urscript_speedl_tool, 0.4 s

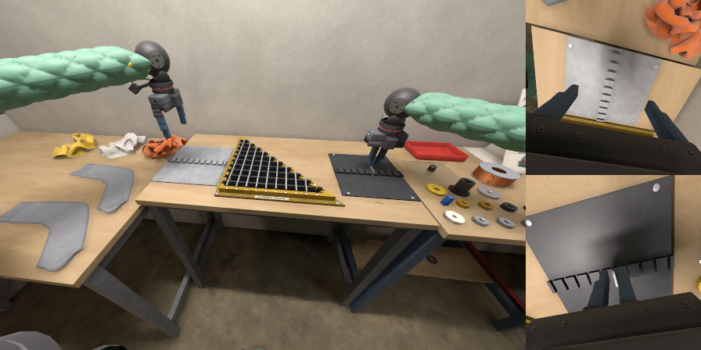R 413 372 538, 0 100 0, 99 0 -11, 15. L -318 267 608, 0 100 0, 10 0 99, 110. Base. Head 6 39. Camera 415, 0 63 78, 100 0 0

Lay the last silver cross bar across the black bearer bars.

speedl(in_tool([0.000, -0.002, 0.005, 0.00, 0.00, 0.00]), a=5) # right
rq_move(221) # right
speedl(in_tool([0.000, 0.000, 0.000, 0.00, 0.00, 0.00]), a=5) # left
rq_move(0) # left
set_base([0.000, 0.000, 0.000])
set_head([0.00, 0.00])
